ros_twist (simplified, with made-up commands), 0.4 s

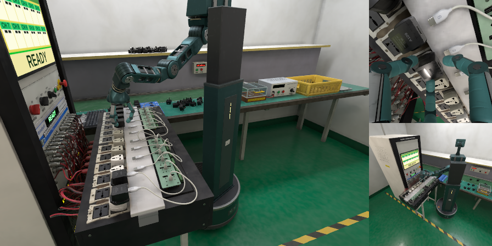R 38 578 177, 4 6 -100, -99 -9 -5, 51, tips 0 -34 153, 29 17 152, -29 17 152. Base. Camera -794 922 540, 68 -61 -41, -68 -74 -2

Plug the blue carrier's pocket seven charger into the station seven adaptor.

twist: {linear: {x: 0.001, y: 0.001, z: 0.033}, angular: {x: 0.00, y: 0.00, z: 0.00}}
gripper: {position: 0.060}
thumb: {thumb_x: 0.000, thumb_y: -0.008, thumb_z: 0.000}
index: {index_x: 0.010, index_y: 0.004, index_z: 0.002}
middle: {middle_x: -0.007, middle_y: 0.006, middle_z: 0.002}
cmd_vel: {linear: {x: 0.000, y: 0.000}, angular: {z: 0.000}}
